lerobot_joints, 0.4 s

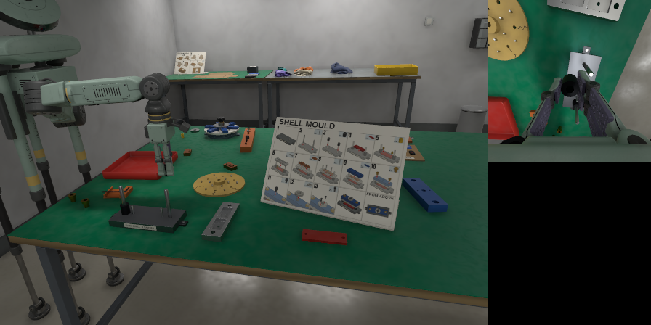R joints 62 109 -94 72 -70 92 2, 777 -251 173, 0 1 -100, 15 -99 -1, 26. Torso joints 606. Base. Camera 1240 -1074 552, -24 89 -38, 97 24 -5
{"j1.pos": 61.9, "j2.pos": 109.2, "j3.pos": -93.6, "j4.pos": 72.4, "j5.pos": -70.1, "j6.pos": 92.4, "j7.pos": 1.9, "grip.pos": 22, "t1.pos": 606.5, "forward.pos": 0.0, "left.pos": 0.0, "turn_left.pos": 0.0}

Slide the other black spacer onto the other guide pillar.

{"j1.pos": 60.5, "j2.pos": 108.7, "j3.pos": -94.5, "j4.pos": 63.9, "j5.pos": -71.2, "j6.pos": 94.1, "j7.pos": -4.7, "grip.pos": 0, "t1.pos": 606.5, "forward.pos": 0.0, "left.pos": 0.0, "turn_left.pos": 0.0}
